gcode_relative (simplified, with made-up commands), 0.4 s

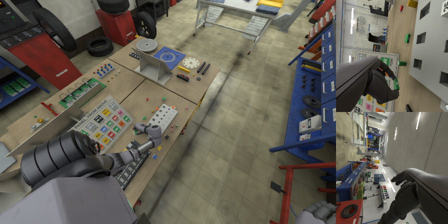R 509 -376 1269, 72 -62 -30, 67 53 52, 96, tips 15 -12 123, 26 105 124, 5 106 125, -16 106 122, -40 102 103. L 192 447 893, -68 20 -71, -13 -98 -15, 13, tips 14 -27 125, 22 -66 126, 5 -44 66, -12 -42 58, -27 -38 53. Base. Camera 201 51 1763, 31 38 -87, 78 -63 0

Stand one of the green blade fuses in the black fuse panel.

T2 G91 G1 X-0.1 Y-0.1 Z4.5 A0.0 B0.0 C0.0 S0.0
T2 M100 (ring) -0.2 0.0 1.3
